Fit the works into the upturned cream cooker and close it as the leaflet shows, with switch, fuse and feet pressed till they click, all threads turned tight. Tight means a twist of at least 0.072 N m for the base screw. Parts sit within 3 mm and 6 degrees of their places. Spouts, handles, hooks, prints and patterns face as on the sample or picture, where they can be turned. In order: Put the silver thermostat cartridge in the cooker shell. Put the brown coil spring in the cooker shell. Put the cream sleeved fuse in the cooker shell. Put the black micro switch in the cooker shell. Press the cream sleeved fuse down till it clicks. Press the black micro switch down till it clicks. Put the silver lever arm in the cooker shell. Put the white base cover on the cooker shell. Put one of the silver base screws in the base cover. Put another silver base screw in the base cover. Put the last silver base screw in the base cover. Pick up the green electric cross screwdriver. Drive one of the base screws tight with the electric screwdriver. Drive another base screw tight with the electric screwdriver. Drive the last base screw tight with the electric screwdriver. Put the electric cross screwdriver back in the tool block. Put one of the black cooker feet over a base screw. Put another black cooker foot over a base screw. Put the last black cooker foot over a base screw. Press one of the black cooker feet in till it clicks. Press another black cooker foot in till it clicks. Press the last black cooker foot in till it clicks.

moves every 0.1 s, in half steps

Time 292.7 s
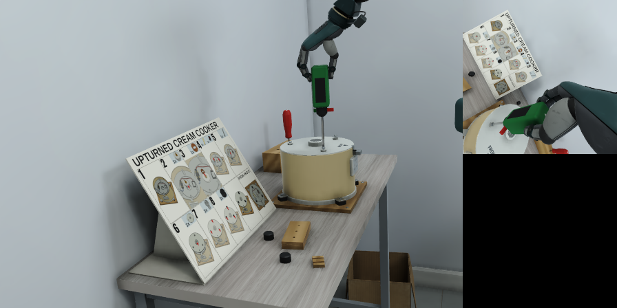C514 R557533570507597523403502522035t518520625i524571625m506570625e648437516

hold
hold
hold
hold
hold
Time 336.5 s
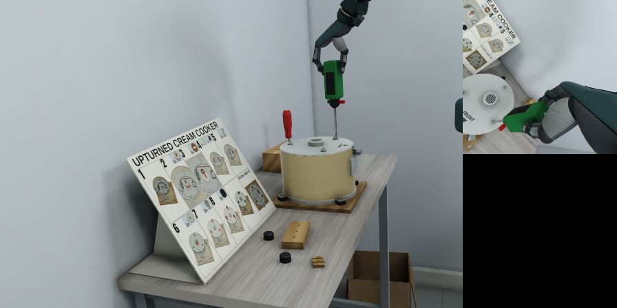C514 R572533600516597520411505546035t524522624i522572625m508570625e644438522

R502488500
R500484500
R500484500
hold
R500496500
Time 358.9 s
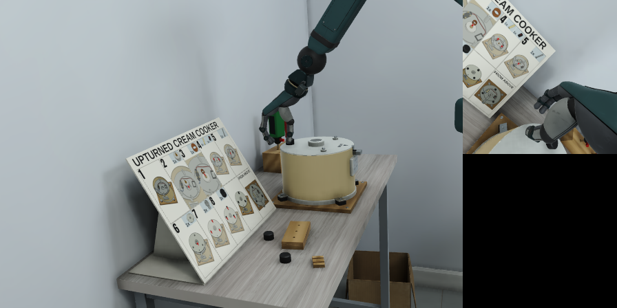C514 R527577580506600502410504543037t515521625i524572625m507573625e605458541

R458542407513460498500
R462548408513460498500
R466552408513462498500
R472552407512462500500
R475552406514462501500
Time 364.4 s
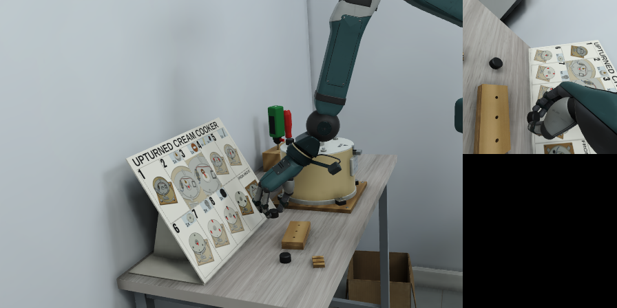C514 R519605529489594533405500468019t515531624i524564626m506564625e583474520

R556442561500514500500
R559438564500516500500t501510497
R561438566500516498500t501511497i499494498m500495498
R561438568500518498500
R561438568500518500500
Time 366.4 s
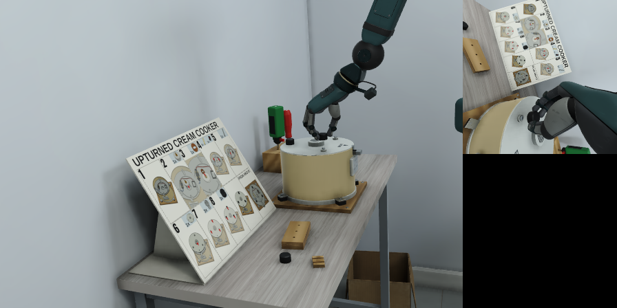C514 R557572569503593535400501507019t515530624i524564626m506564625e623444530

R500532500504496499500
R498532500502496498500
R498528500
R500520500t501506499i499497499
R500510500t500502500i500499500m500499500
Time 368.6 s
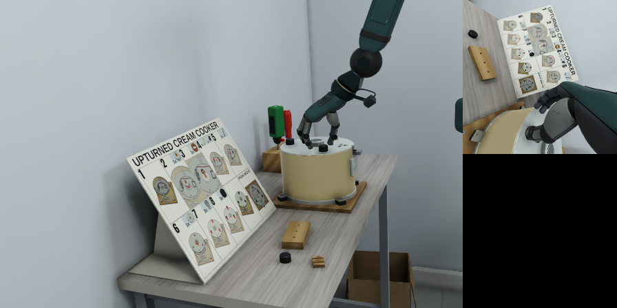C514 R552576560501595533400501502038t515520625i524573626m506574626e618446530

R458540421487492502500
R455544414487492504500
R456544410487492504500
R456544410486492501500
R456544410486494501500
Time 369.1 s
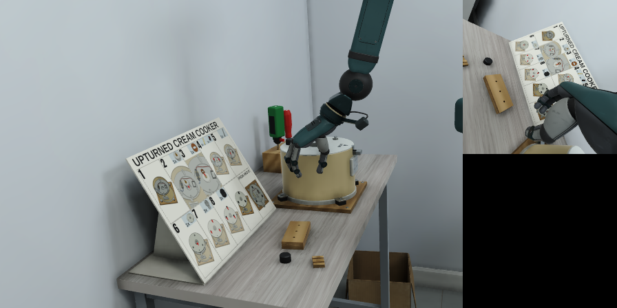C514 R540588538498598521400499495039t515520625i524573626m506574626e604454525

R454544410486494501500
R454544408486494499500
R456544408486494499500
R456544410488496500500
R455544412488496500500
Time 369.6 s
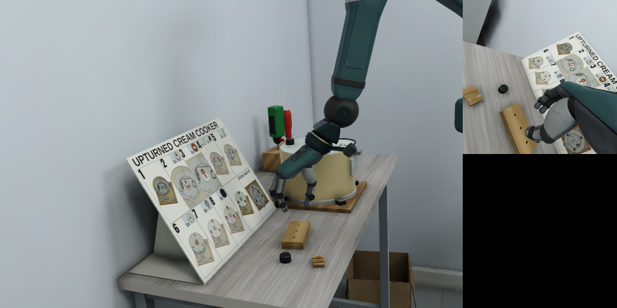C514 R528601514498600509400499490039t515520625i524573626m506574626e590465516

R455542412488498500500
R460538419488498498500
R468532431490500498500
R477522451492500499500
R486514467
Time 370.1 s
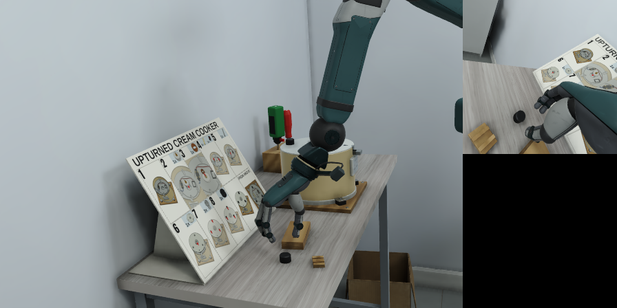C514 R519609496500600501401501489039t515520625i524573626m506574626e582475507

R493508482
R497502493
hold
hold
R501512492500500500500
R501524486500498500500
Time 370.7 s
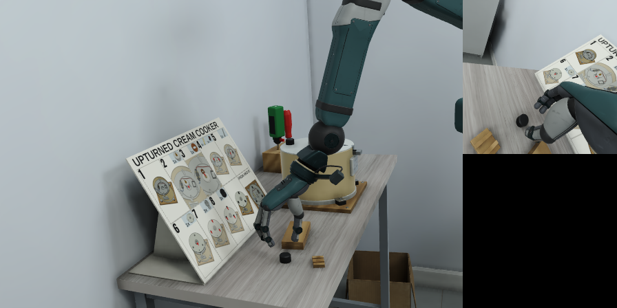C514 R519611494500600500401500489039t515520625i524573626m506574626e581477505

R500530488
R501530492500498502500
R501528496
R500524498500500500500
R500514500
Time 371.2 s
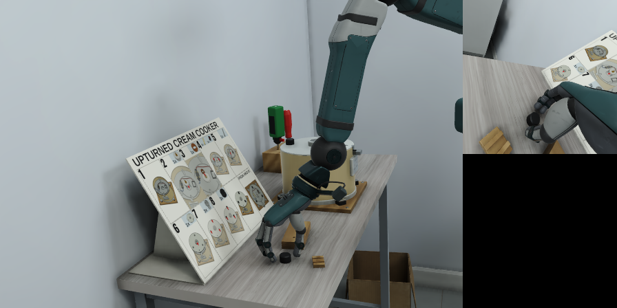C514 R519619492500600500401500487039t515520625i524573626m506574626e577483504

hold
hold
Rt500507500i500494500m500494500
hold
Rt500507500i500494500m500494500
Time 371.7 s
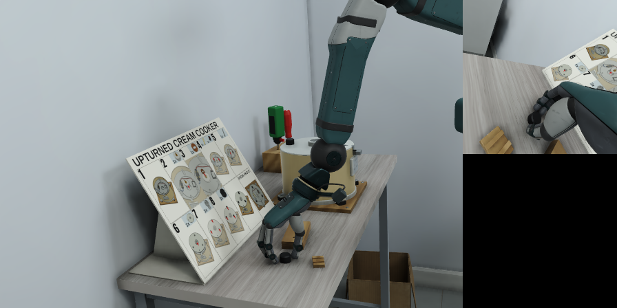C514 R519619492500600500401500487030t515525625i524569626m506570626e577484504

Rt500506500i500493500m500494500
Rt500506500i500493500m500494500
Rt500505500i500493500m500494500
Rt500501499i500499499m500494499
Rt501505499i500496499m500498499
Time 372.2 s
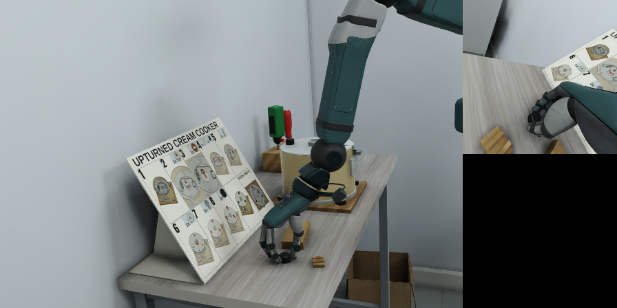C514 R519619492500600500401500488019t515529625i524563626m506562626e577484504

Rt501510497i499495498m500498498
Rt501513496i499494498m500498498
R500498500t501511497
R500484500t501509498
R502468502m500496499
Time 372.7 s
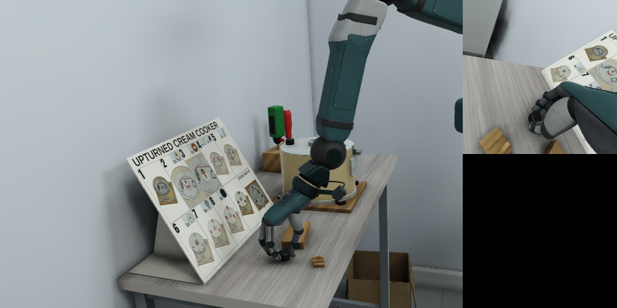C514 R519618492500600500401500488018t515531624i524563626m506563625e578483504

R506456511500502500500t501509498
R512452523500504500500t501510498
R521448542500508500500
R529446560500512500500t502511497
R535442574500516498500
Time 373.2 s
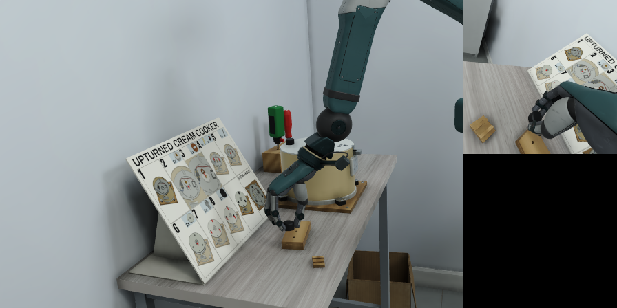C514 R524603503499600500400499495017t515531625i524563626m507563625e585470509

R538438580500518498500t502512496i499493498m500495498
R539436585500520500500
R539436585500520500500
R539436585500520498500
R539438587500520498500
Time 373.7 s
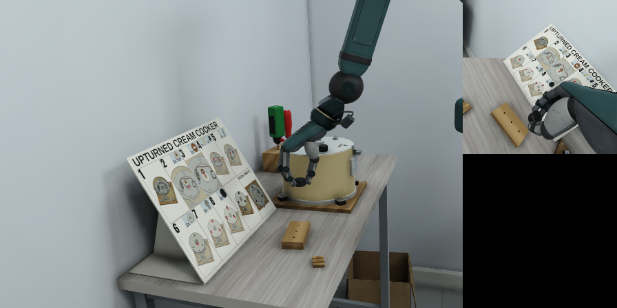C514 R535585525500600500401500514017t515531624i524563626m507563625e601455519

R541438587500522498500
R540440589500522500500
R542446593502524500500
R545454598502524498500
R546468600500526498500
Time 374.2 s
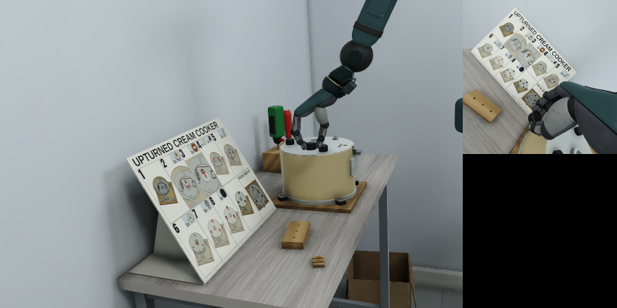C514 R546571548500600500406500535017t515531624i524563626m507563625e618445525

R548480604500528498500
R549488607500528500500
R551496607500528500500
R551500607502528500500
R551500609502528498500
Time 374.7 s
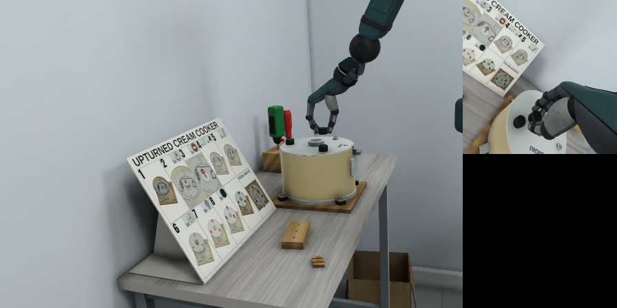C514 R559569575499600500419500559017t515531624i524563626m507563625e625444531

R551500607500528498500
R550500603500526500500
R546502592502522500500
R537502576502518500500
R527508552500512500500
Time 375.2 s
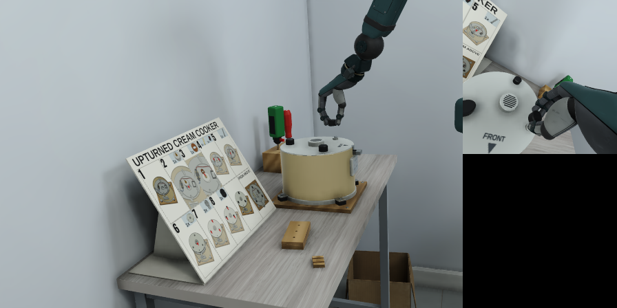C514 R570569598500600500433500574017t515531624i524563626m507563625e627445540

R517512532500506498500
R507508516
hold
hold
R502500500
R502504500
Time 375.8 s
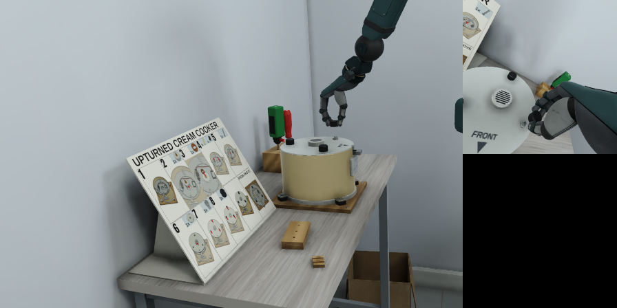C514 R571571600500600500434500575017t515531624i524563626m507563625e627447542

R500514500500502500500
R500526498
R500534498
R502536498t503512497
R500528500500502500500
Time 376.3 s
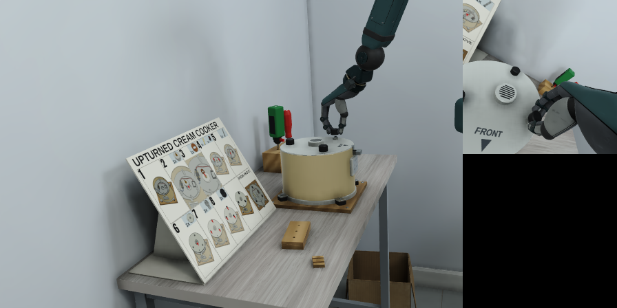C514 R572578600500600500435500576017t515531624i524563626m507563625e623450547

R500520500t502509498i499494499m499496499
R500512500500500500500t500503500i500498500m500499500
Rt499499500i500501500m500501500
Rt499497500i500503500m501504500
Rt499496499i500505499m500506500
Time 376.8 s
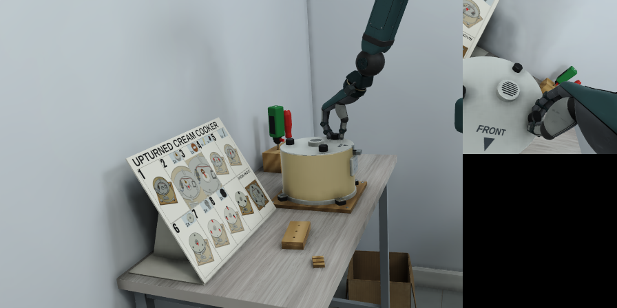C514 R572580600500600499435501576021t515528625i525564626m507564625e622451548

Rt499492499i500510499m500509500
Rt500493500i499511500
Rt500496500i499505500
Ri499500500m500503500
hold
hold
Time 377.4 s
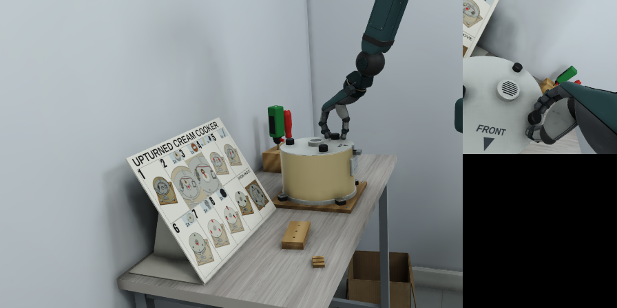C514 R572581600500600499435501576037t515521624i524573625m507573625e622451548

Rm500499500
hold
R500496500
R500484500
R500470500
R500466498
R500470498
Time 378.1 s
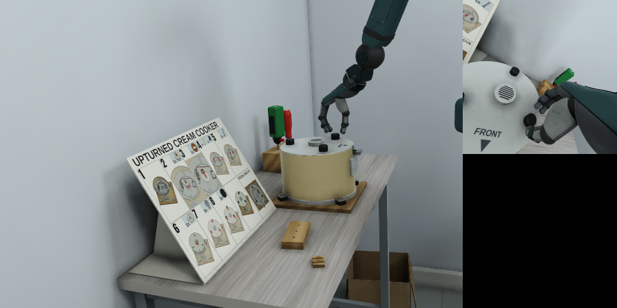C514 R572575600500600499435500576037t515521624i524573625m507572625e625449545

R500482500
hold
hold
hold
Rt505502501i501504501m500501501
Rt528515498i502519500m500513503
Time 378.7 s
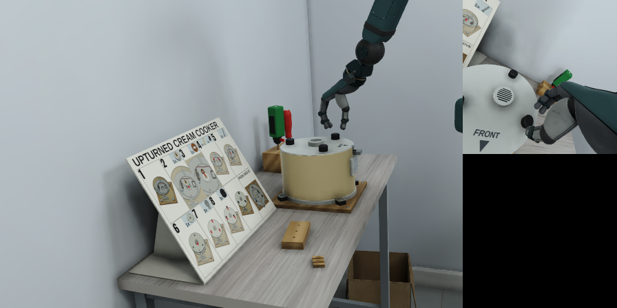C514 R572573600500600499435501576037t516521624i524573625m507573625e626447544

Rt547536486i503549489m500539502
Rt547554469i502558477m498558492
Rt521562457i500543478m498560478
Rt495551461i500521485m498537480
Rt485531476i500509492
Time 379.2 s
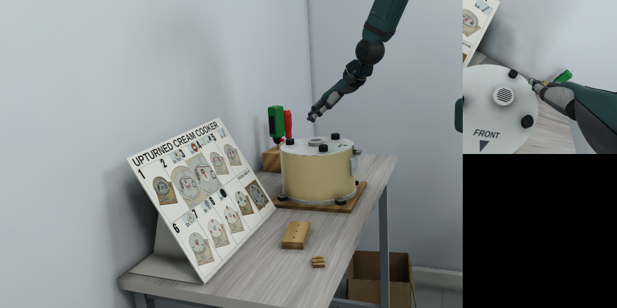C514 R572573600500600499435501576034t569591583i526637604m505643611e626448544

Rt492510492i499501499m499503498
Rt496495505i493479516m499483511
Rt494479513i490445527m499430514
Rt484465512i493420520m501403480
Rt472456502i498429506m502424457
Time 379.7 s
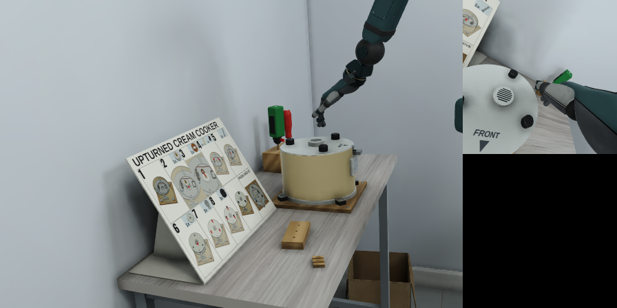C514 R572573600500600499435501576000t551584587i517589628m504577621e626448544

Rt472462496i501461498m502466454
Rt480475496i501488498
Rt490490496i500498499m501499492
Rt495497496i500498499m500500497
R500500500502500502500t497498498i500497499m500500499
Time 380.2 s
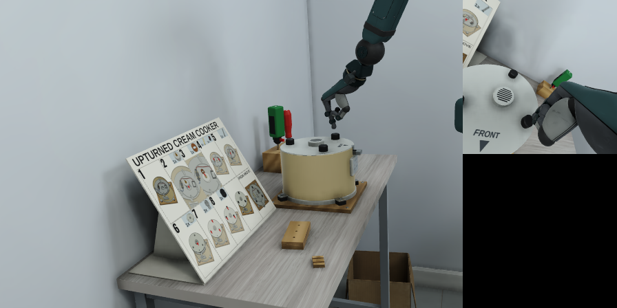C514 R572573600500600499435501576000t524546583i517550625m506544575e626448544

R502500500507500505500t499499498
R504500501509500508500t499500498
R504500501509500508500
R504502501507500505500
hold
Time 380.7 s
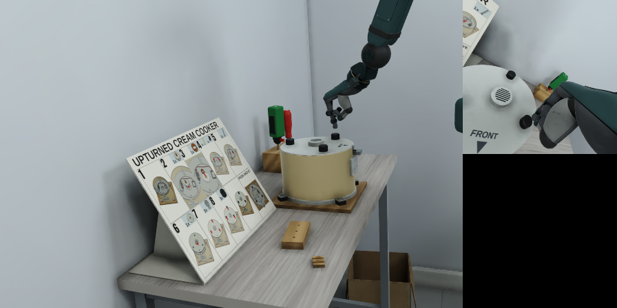C514 R572573601494600506435492576000t522544580i518547624m506544574e626447544

hold
hold
R498510498
R496522497500498500500
R498526498
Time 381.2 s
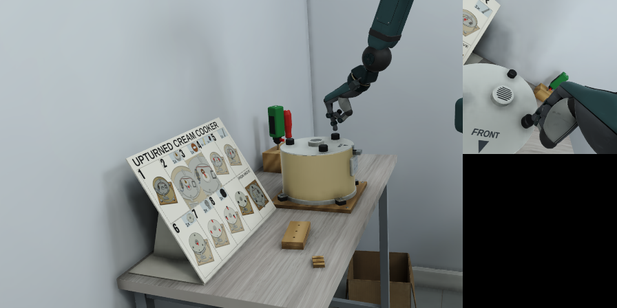C514 R572576600494600507435491575000t522544580i518547624m506544574e624449545

R500524498
R503524496
R505534495
R507540495
R508548491i499503501
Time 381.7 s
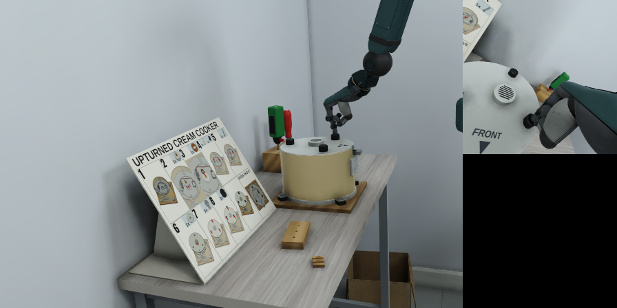C514 R571577600492599508435488575000t521544580i518545623m506544574e623450547

hold
R507548493
Ri499503501
hold
Ri499503501
Ri499505502
R507546493i499506502
R505534495
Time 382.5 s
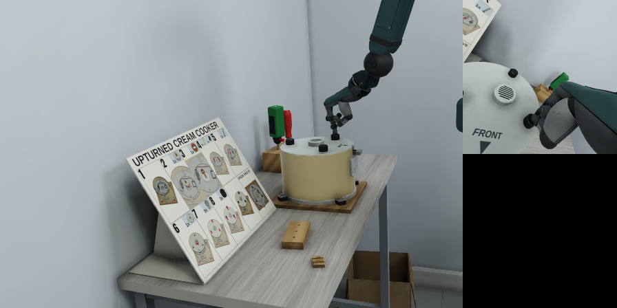C514 R571577600491599509435488575000t521544580i518545624m506544574e623450547

R505520497
R502502500i499506502
R498484500
R493472493500496498500
R490470478500494500500i500499500
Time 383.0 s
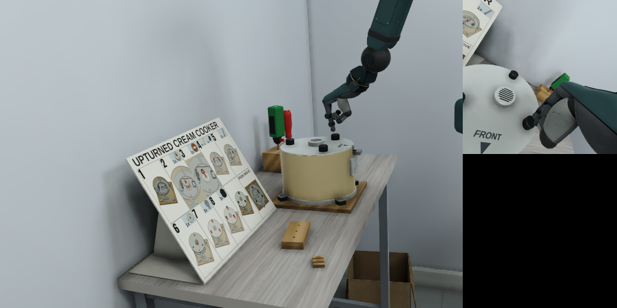C514 R571574599494600507434491574000t521544580i517552626m506544574e625448544

R480478456500490500500i501496499
R469484437500484500500
R460488421500480500500
R457492415500476500500
R460506419500478500500
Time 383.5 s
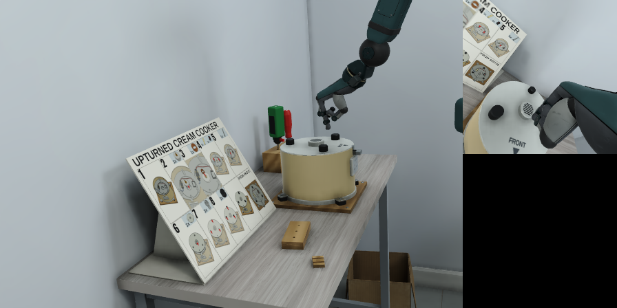C514 R563570582493600506423491563000t521544580i517548625m506544574e626444535

R464520430498482500500
R473528450498488500500
R483528468500492500500
R493526482
R499526492
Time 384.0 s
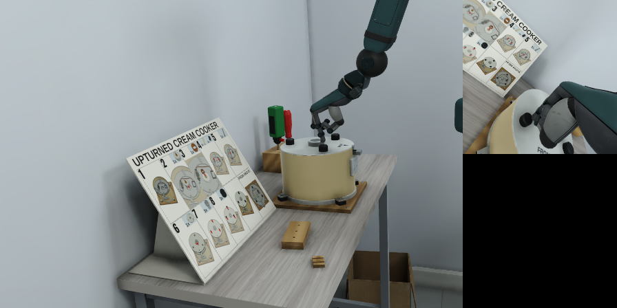C514 R557576571493600505417491554000t521544580i518548625m506544574e620447535

R503526496
R505528495
R505536495498500498500
R507544493
R507546493i499503501
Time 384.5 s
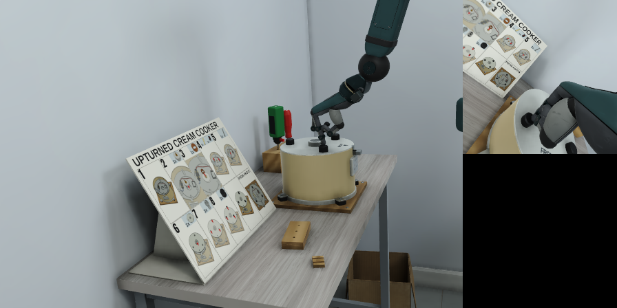C514 R557577571490599506417488555000t521544580i518546624m506544574e617448536

hold
hold
R505530495i499504501
R503516496
R500496500i499504501
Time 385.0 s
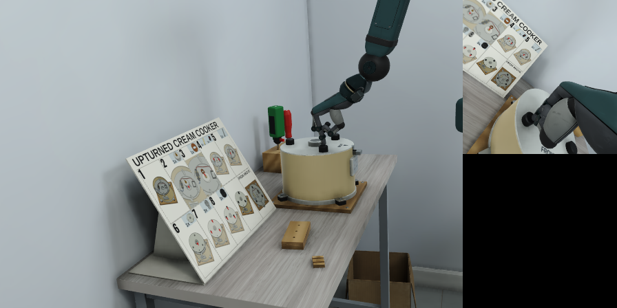C514 R558577571491599506417489555000t521544580i517547624m506544574e618448535

R497478504
R489466514i499503501
R483468527500502500500i500502501
R469480547500506500500i500501500
R456488563500508500500i500499500
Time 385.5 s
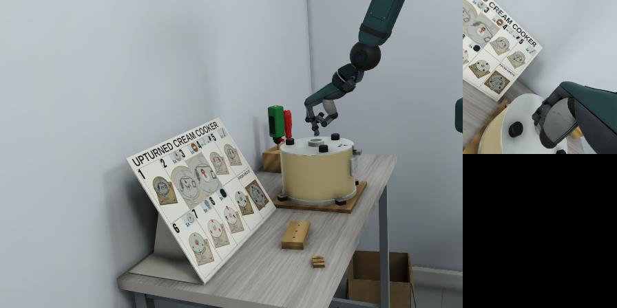C514 R553571576493600505418491556000t521544580i517549625m506544574e621446535

R447490576500508500500
R446494582500506500500
R452508574500506500500
R460522560
R475530538502502500500
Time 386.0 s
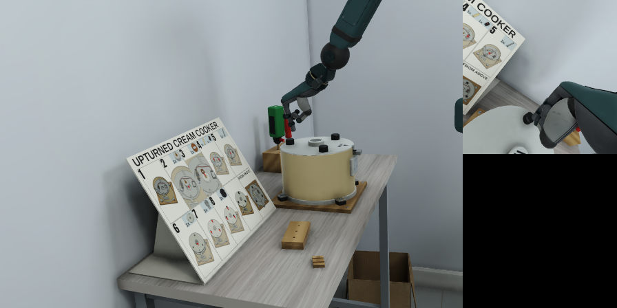C514 R541571594494600505421492561000t521544580i517548625m506544574e613454544

R488530520502502502500
R499526508
R502524500
R504526499500500500500
R507532495
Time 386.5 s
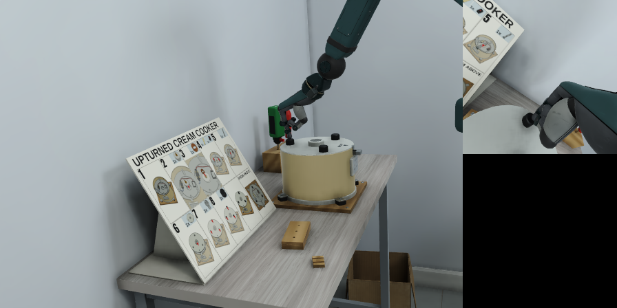C514 R538577598492599506422490562000t521544580i517547624m506544574e609458548

R507540495i500501500
R509548494
hold
R510548492i499503501
Ri499504502
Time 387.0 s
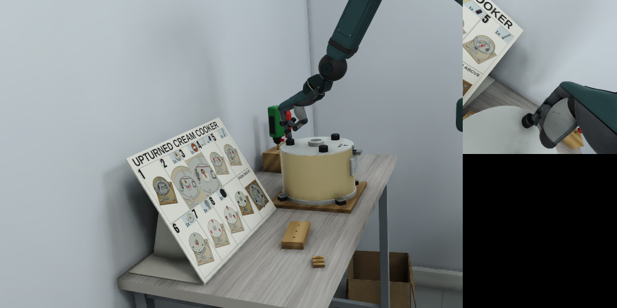C514 R538577599490599507422488562000t521544580i518546624m506544574e608458548

Ri499505502
Ri500503501
hold
R507546495
R507536495i499503501
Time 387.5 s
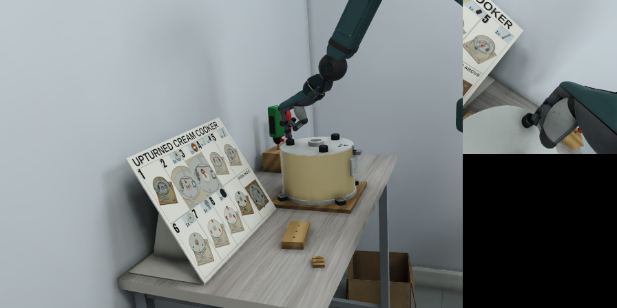C514 R538577599490599507422488562000t521544580i518546624m506544574e608458548

R505520497i499504501
R502502498
R500486502
R498472502i499505501
R500466500i500499500
